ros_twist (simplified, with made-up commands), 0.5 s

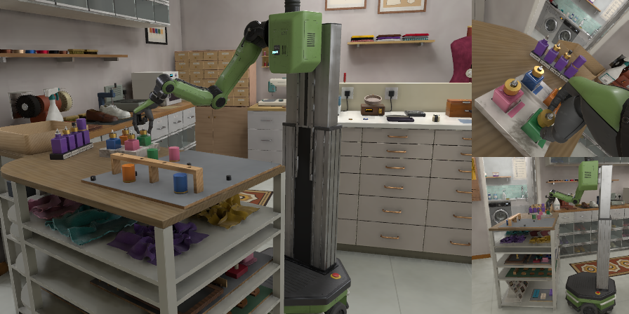R 541 -411 974, 1 1 -100, 60 -80 0, 20, tips 14 23 125, 16 70 126, 7 45 70, -10 42 62. Base. Camera 1475 1055 1260, -69 -68 -24, -70 72 -2

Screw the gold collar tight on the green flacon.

twist: {linear: {x: 0.000, y: 0.000, z: 0.000}, angular: {x: 0.00, y: 0.00, z: 0.00}}
gripper: {position: 0.000}
thumb: {thumb_x: -0.014, thumb_y: 0.031, thumb_z: -0.002}
index: {index_x: 0.018, index_y: -0.032, index_z: -0.004}
middle: {middle_x: 0.000, middle_y: 0.000, middle_z: 0.000}
ring: {ring_x: 0.000, ring_y: 0.000, ring_z: 0.000}
cmd_vel: {linear: {x: 0.000, y: 0.000}, angular: {z: 0.000}}
